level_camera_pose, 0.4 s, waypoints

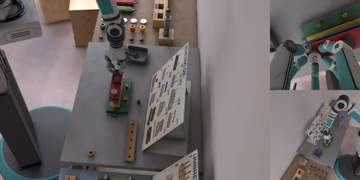R -85 1215 1091, -1 100 0, -98 -1 -18, 35, tips 0 -26 147, 25 -8 146, 15 20 147, -15 21 147, -24 -8 147. Base. Camera 1346, 0 79 62, 100 0 0
R479804523499600500402499482035t500500500i500500500m500500500r500500500l500500500 B500500500

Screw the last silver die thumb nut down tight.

R479804523500600500420500440035i501500500m500501499
